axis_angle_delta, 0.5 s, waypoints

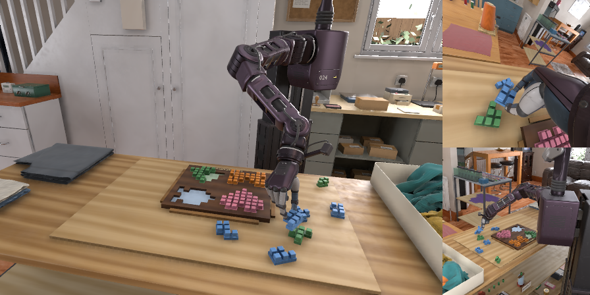R 515 -469 87, 25 10 -96, 37 -93 0, 17, tips 13 18 104, 13 57 105, 6 38 53, -8 35 47, -18 34 43. Base. Camera 913 -838 444, -84 40 -36, 41 91 3

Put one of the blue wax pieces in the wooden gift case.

position: -14.3 -9.6 0.3; rotation: 0.00 0.02 -1.00 35.3; gripper: 0.2; thumb: 0.1 1.2 -0.3; index: 0.2 -1.1 -0.3; middle: 0.0 0.0 0.0; ring: 0.0 0.0 0.0; little: 0.0 0.0 0.0
base: 0.0 0.0 0.0
